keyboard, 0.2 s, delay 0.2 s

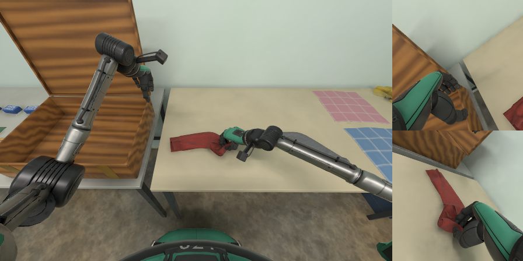R 131 534 356, -8 99 10, -66 -13 74, 3, tips 16 42 120, 21 60 124, 4 60 124, -12 59 122, -28 61 109. L -181 332 468, -1 100 0, 6 0 -100, 51, tips 15 -14 124, 21 -79 125, 4 -80 125, -12 -80 121, -27 -82 109. Base. Head 0 45. Camera 1337, 0 76 65, 100 0 0

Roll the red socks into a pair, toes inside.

R> a1 r1 w1 k2 l2 x3 thumb -1 -8 5 index 0 4 2 middle 0 1 1 ring 0 -3 0 little 0 -1 0
